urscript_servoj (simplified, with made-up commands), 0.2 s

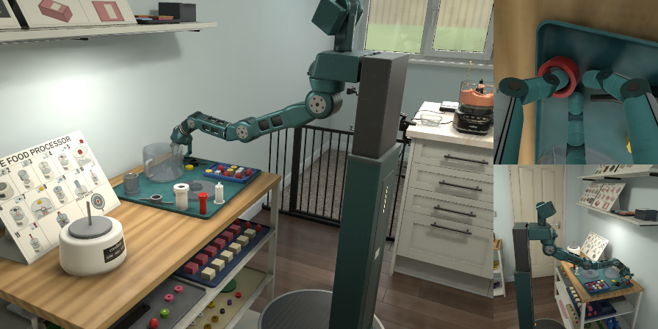R joints 0 57 39 -12 -42 -163, 778 -11 22, 26 -1 -96, -95 19 -26, 19, tips 0 -18 153, 15 9 152, -16 9 153. Torso joints 551. Base. Camera -502 1383 699, 51 -79 -35, -83 -55 2
servoj([-0.0087, 1.0028, 0.6805, -0.2043, -0.7381, -2.8467])
rq_move(222)
set_thumb([0.000, -0.018, 0.153])
set_index([0.015, 0.009, 0.152])
set_middle([-0.016, 0.009, 0.153])
set_torso([0.551])
set_base([0.000, 0.000, 0.0000])

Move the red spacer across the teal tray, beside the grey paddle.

servoj([-0.0087, 1.0048, 0.6728, -0.2050, -0.7329, -2.8448])
rq_move(238)
set_thumb([0.000, -0.013, 0.153])
set_index([0.011, 0.007, 0.152])
set_middle([-0.011, 0.006, 0.153])
set_base([0.000, 0.000, 0.0003])
